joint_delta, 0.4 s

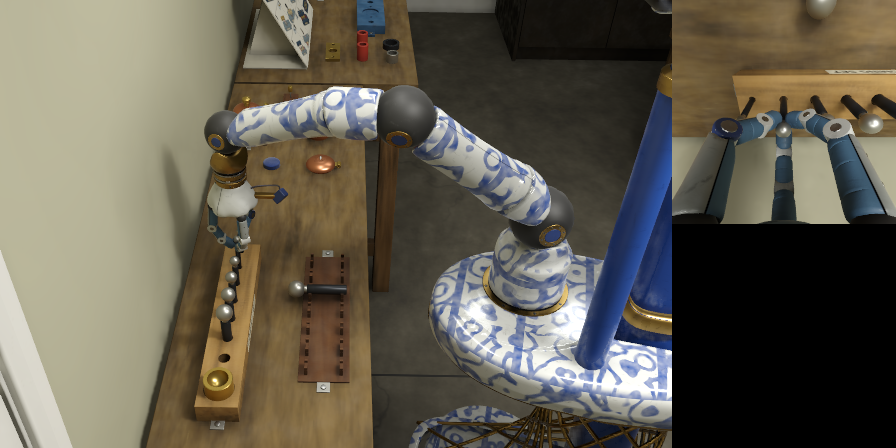R joints -25 44 -30 74 22 67 -81, 613 70 107, 0 0 -100, 28 96 0, 5, tips 0 -11 146, 9 5 145, -9 5 145. Torso joints 534. Base. Camera 149 1090 1060, 19 -75 -63, -97 -26 1

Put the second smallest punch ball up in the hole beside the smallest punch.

R501505507516504475496495t500503499i497497498m504497498 B500500500
